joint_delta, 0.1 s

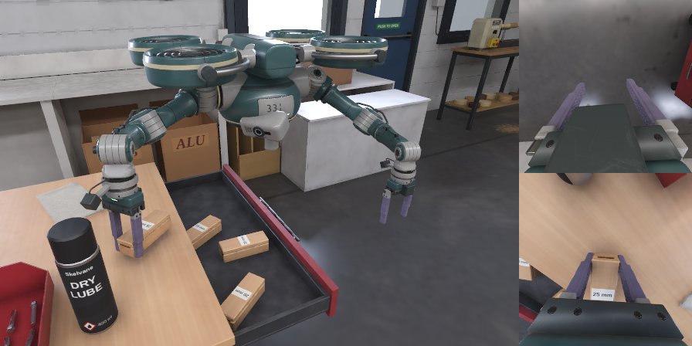R joints 70 59 -48 49 63 -96 -147, 377 -497 924, 7 -8 -99, -77 -64 -1, 45. L joints 48 39 -47 66 56 -88 16, 397 295 778, 0 0 -100, 0 -100 0, 80. Torso joints 527. Camera 1027 -482 1412, -80 38 -46, 43 90 -1

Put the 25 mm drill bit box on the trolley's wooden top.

R491498501496502509499490
